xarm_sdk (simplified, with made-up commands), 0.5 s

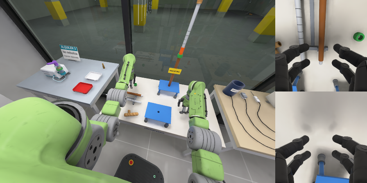R 614 -133 797, 0 0 -100, -93 -36 0, 46, tips 19 -31 147, 18 31 147, -18 31 147, -18 -31 147. L 632 345 863, 0 0 -100, 99 16 0, 48, tips 19 32 147, 18 -32 146, -18 -32 146, -18 32 146. Base. Camera 105 33 1460, 60 28 -75, 42 -91 0
right.set_servo_cartesian([614.5, -132.6, 797.2, 179.9, 0.0, -68.8])
right.set_gripper_position(309)
right.move_thumb(18.5, -31.2, 146.8)
right.move_index(18.4, 30.7, 146.8)
right.move_middle(-18.4, 30.8, 146.8)
right.move_ring(-18.4, -30.9, 146.7)
left.set_servo_cartesian([631.9, 345.3, 862.6, 180.0, 0.2, 99.3])
left.set_gripper_position(321)
left.move_thumb(18.7, 31.7, 147.1)
left.move_index(18.4, -31.9, 146.5)
left.move_middle(-18.4, -31.7, 146.2)
left.move_ring(-18.4, 32.0, 146.4)
base.move(0.0, 0.0, 0.0)

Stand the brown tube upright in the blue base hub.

right.set_servo_cartesian([615.5, -132.4, 796.3, 179.8, 0.0, -68.8])
right.set_gripper_position(310)
right.move_index(18.4, 30.5, 146.2)
right.move_middle(-18.4, 30.9, 146.1)
right.move_ring(-18.4, -30.9, 146.1)
left.set_servo_cartesian([633.9, 345.0, 796.3, 180.0, 0.2, 99.3])
left.set_gripper_position(309)
left.move_thumb(18.7, 30.7, 146.1)
left.move_index(18.4, -31.4, 146.5)
left.move_middle(-18.4, -30.7, 146.2)
left.move_ring(-18.4, 31.0, 146.4)
